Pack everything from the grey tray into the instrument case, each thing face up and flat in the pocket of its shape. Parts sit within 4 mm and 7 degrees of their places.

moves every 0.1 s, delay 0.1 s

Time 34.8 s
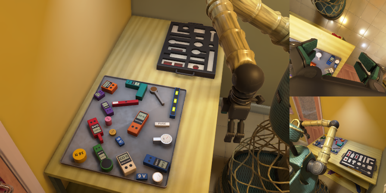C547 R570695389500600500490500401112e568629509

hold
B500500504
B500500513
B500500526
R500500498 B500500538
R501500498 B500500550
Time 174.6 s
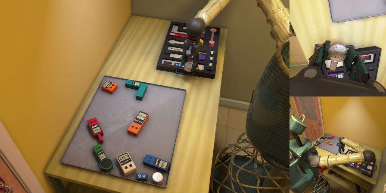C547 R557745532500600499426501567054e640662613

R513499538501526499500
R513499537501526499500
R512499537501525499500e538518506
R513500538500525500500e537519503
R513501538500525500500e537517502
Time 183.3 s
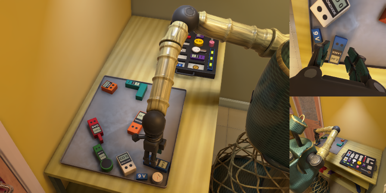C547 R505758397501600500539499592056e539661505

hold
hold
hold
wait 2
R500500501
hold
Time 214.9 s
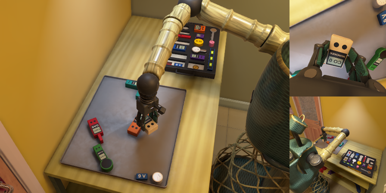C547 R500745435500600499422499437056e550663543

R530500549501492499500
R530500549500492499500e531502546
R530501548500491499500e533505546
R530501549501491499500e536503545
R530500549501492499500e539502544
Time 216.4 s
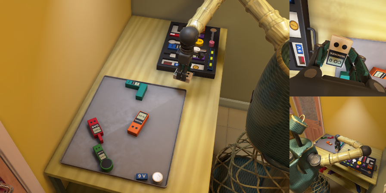C547 R548745514500600499460499408056e620668609

R530502549501491499500
R529504548500492500500
R528506547500493500500
R526509541501496499500
R522513535501498499500
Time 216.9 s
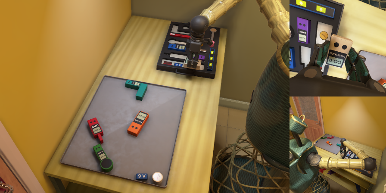C547 R564747540500600499474499403056e655676618

R515517525
R509519515
R504516507
R501511502
hold
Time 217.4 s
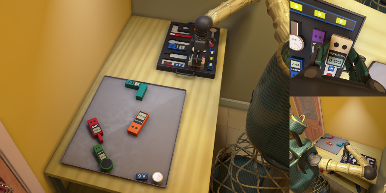C547 R571755552501600500476500403056e670683619

hold
R500499499
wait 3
R500500499
R500500498
hold
hold
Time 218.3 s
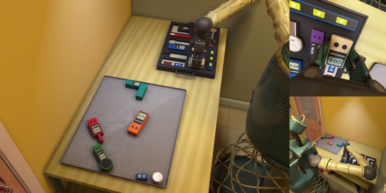C547 R571757552501600500476500403056e669683619

hold
R500500500
R500502500500499501500
R500503500
R500504500
R500504500
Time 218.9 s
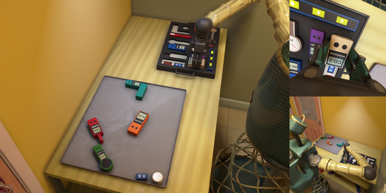C547 R571758552500600500477500403056e670683619

R500504499
R500504499e499505500
R500504499
R500504500
R500504499
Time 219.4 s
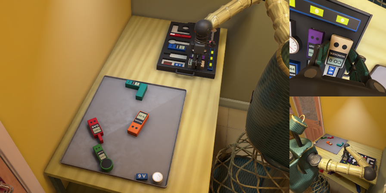C547 R571761552500600500477500403056e670685619

R500503499
hold
hold
R500499500500500500510
R500500500500500500506
hold
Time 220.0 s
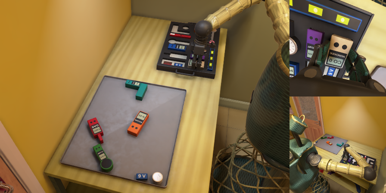C547 R571762552500600500477500403056e669685619

R500500499
R500498499
R500493499
R499486498
R495479488
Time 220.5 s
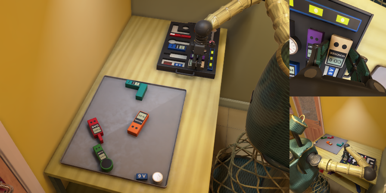C547 R571761552500600500477500403062e670685619

R489474476500500500480
R483479463
R478487454500499500500e442483494
R476493450500498500500e437484492
R476497449500498500500e435485488
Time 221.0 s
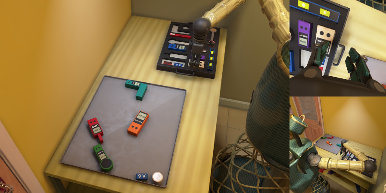C547 R564750537500600500477500403062e652677618

R477498448500498500500e435488485
R477499448499497500500
R477500448
R476500449499498500500
R476500449499498500500e441494471
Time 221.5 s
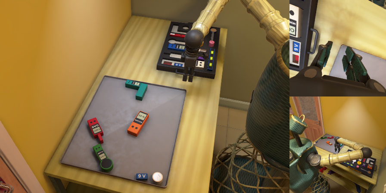C547 R552749510500600501481501402042e617670608

R476500448500497501500e443497469
R477500449500497501500e446497466
R477500449499498500500e448497462
R476500449499498500500e452497462
R476500449499498501500e454500459
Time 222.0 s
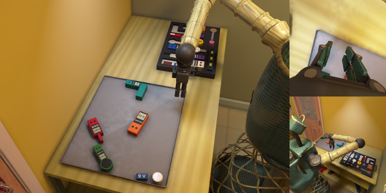C547 R540749482501600501486501401042e586667589

R477500449499498501500
R477500449499498500500
R476500449500497500500
R476500450e465502454
R476499449499498501500e468506455
